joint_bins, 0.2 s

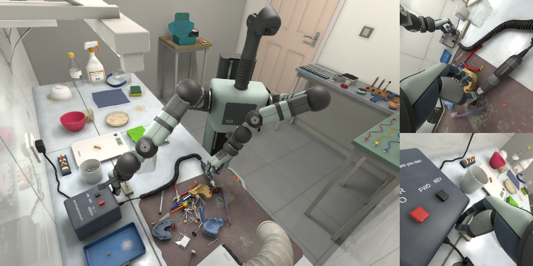R joints 129 5 -33 84 11 -55 112, 461 -500 48, 20 -3 -98, -80 -58 -15, 9, tips 12 24 104, 13 55 105, 5 38 53, -9 36 47. L joints 128 2 68 114 34 5 -44, 383 -128 66, 12 4 -99, -37 93 -1, 24, tips 12 -21 105, 20 -58 105, 5 -58 105, -8 -34 55. Torso joints 576. Base. Camera 942 -295 728, -77 12 -62, 6 99 11

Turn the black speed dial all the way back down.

107 114 119 113 137 108 124 0 128 128 128 128 128 128 128 128 128 128 128 128 128 128 128 128 128 128 128 76 128 128 128 128 128 128 128 128 128 128 128 128 128 128 128 128
